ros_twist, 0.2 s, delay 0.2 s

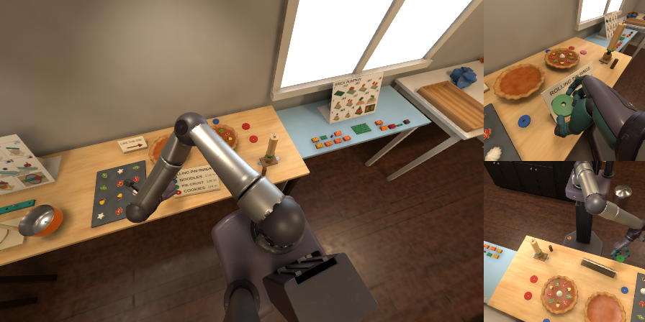R 456 331 196, 52 20 -83, 35 -94 0, 31, tips 15 15 110, 16 77 110, 6 45 64, -10 42 58, -22 41 53. Base. Camera 5 130 981, 47 -20 -86, -39 -92 0

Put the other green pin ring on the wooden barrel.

twist: {linear: {x: -0.037, y: -0.232, z: 0.041}, angular: {x: 0.03, y: -0.02, z: -0.43}}
gripper: {position: 0.027}
thumb: {thumb_x: 0.000, thumb_y: 0.000, thumb_z: 0.000}
index: {index_x: 0.000, index_y: 0.000, index_z: 0.000}
middle: {middle_x: 0.000, middle_y: 0.000, middle_z: 0.000}
ring: {ring_x: 0.000, ring_y: 0.000, ring_z: 0.000}
little: {little_x: 0.000, little_y: 0.000, little_z: 0.000}
cmd_vel: {linear: {x: 0.000, y: 0.000}, angular: {z: 0.00}}
